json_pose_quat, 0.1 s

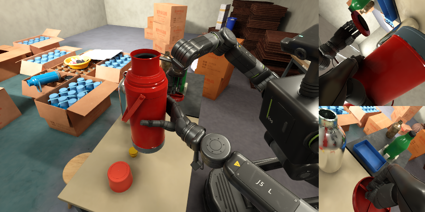R 598 -100 255, 9 16 -98, 6 -99 -16, 0, tips 16 39 124, 21 53 126, 3 52 125, -12 50 121, -27 49 109. L 670 120 307, 98 -17 0, 17 98 0, 96, tips 0 3 123, 21 -128 110, 4 -127 114, -13 -126 110, -28 -120 90. Camera 638 487 634, 0 -79 -62, -100 -3 4
{"right": {"position": [0.598, -0.100, 0.255], "rotation": [0.080, -0.995, -0.026, -0.047], "gripper": 0.000, "thumb": [0.016, 0.039, 0.124], "index": [0.021, 0.053, 0.126], "middle": [0.003, 0.052, 0.125], "ring": [-0.012, 0.050, 0.121], "little": [-0.027, 0.049, 0.109]}, "left": {"position": [0.670, 0.120, 0.307], "rotation": [0.704, 0.062, 0.705, -0.061], "gripper": 0.096, "thumb": [0.000, 0.003, 0.123], "index": [0.021, -0.128, 0.110], "middle": [0.004, -0.127, 0.114], "ring": [-0.013, -0.126, 0.110], "little": [-0.028, -0.120, 0.090]}}

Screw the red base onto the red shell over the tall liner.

{"right": {"position": [0.594, -0.118, 0.291], "rotation": [0.096, -0.989, -0.096, -0.064], "thumb": [0.022, 0.084, 0.094], "index": [0.018, 0.022, 0.110], "middle": [0.005, 0.041, 0.119], "ring": [-0.012, 0.045, 0.119], "little": [-0.027, 0.050, 0.109]}, "left": {"position": [0.681, 0.079, 0.341], "rotation": [0.708, 0.048, 0.704, -0.045], "thumb": [-0.002, -0.031, 0.125], "index": [0.021, -0.118, 0.116], "middle": [0.004, -0.120, 0.116], "ring": [-0.013, -0.120, 0.113], "little": [-0.028, -0.117, 0.092]}}
